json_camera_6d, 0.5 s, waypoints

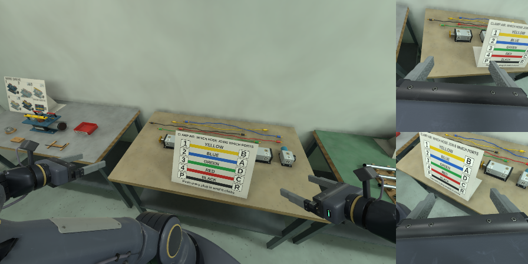R 305 161 452, -35 -6 94, 92 -23 32, 110. L -384 101 534, 37 -13 92, 92 16 -35, 110. Base. Camera 795, 0 -74 -67
{"right": {"position": [0.305, 0.161, 0.452], "rotation": [-0.202, -0.970, -0.132, 0.916, -0.235, 0.325], "gripper": 0.110}, "left": {"position": [-0.384, 0.101, 0.534], "rotation": [0.099, -0.979, -0.180, 0.922, 0.158, -0.353], "gripper": 0.110}, "base": [0.000, 0.000, 0.000]}

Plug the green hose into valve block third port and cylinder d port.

{"right": {"position": [0.306, 0.161, 0.455], "rotation": [-0.200, -0.971, -0.130, 0.916, -0.233, 0.326], "gripper": 0.110}, "left": {"position": [-0.383, 0.100, 0.536], "rotation": [0.100, -0.979, -0.178, 0.923, 0.158, -0.352], "gripper": 0.110}, "base": [0.089, 0.033, 0.155]}
